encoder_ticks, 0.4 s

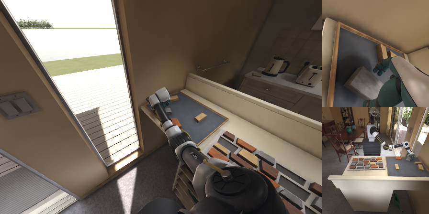R joints 42 23 69 -7 -80 20, 583 -501 929, -12 -16 -98, 81 -58 0, 68, tips 15 5 125, 23 88 125, 6 88 126, -10 40 66, -22 39 60. Torso joints 348. Base. Head -38 36. Camera 79 -58 1463, 62 -50 -61, -61 -79 2
2527,2307,2828,1972,1134,2281,68,15,5,125,23,88,125,6,88,126,-10,40,66,-22,39,60,348,0,0,2048,1617,2456

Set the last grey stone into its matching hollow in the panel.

2516,2305,2817,1969,1155,2289,69,15,4,125,23,88,125,6,88,126,-10,41,65,-21,39,59,348,0,0,2048,1619,2456
